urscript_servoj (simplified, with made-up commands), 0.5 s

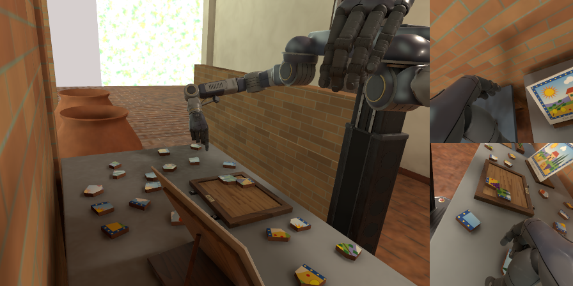R joints 81 74 -98 73 115 -89 -89, 362 -389 68, -19 3 -98, 13 99 1, 38, tips 15 10 124, 15 83 125, 6 43 74, -10 40 66, -21 39 60. L joints 81 103 -43 98 81 -109 44, 402 410 443, 0 0 -100, -87 -50 0, 96, tips 15 12 123, 21 -106 124, 4 -106 125, -13 -107 122, -28 -104 102. Torso joints 582. Base. Camera 696 745 475, -30 -90 -32, -95 30 6
right: servoj([1.4152, 1.3001, -1.7037, 1.2759, 2.0016, -1.5503, -1.5545])
right: rq_move(155)
right: set_thumb([0.015, 0.010, 0.124])
right: set_index([0.015, 0.083, 0.125])
right: set_middle([0.006, 0.043, 0.074])
right: set_ring([-0.010, 0.040, 0.066])
right: set_little([-0.021, 0.039, 0.060])
left: servoj([1.4209, 1.7973, -0.7509, 1.7142, 1.4206, -1.9056, 0.7732])
left: rq_move(0)
left: set_thumb([0.015, 0.012, 0.123])
left: set_index([0.021, -0.106, 0.124])
left: set_middle([0.004, -0.106, 0.125])
left: set_ring([-0.013, -0.107, 0.122])
left: set_little([-0.028, -0.104, 0.102])
set_torso([0.582])
set_base([0.000, 0.000, 0.0000])

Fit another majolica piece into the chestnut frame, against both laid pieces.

right: servoj([1.5935, 1.2621, -1.6623, 1.0490, 2.0597, -1.3449, -1.2160])
right: set_index([0.015, 0.082, 0.125])
right: set_little([-0.021, 0.039, 0.059])
left: servoj([1.4201, 1.7971, -0.7523, 1.7138, 1.4198, -1.9050, 0.7732])
set_base([0.000, 0.000, -0.0001])
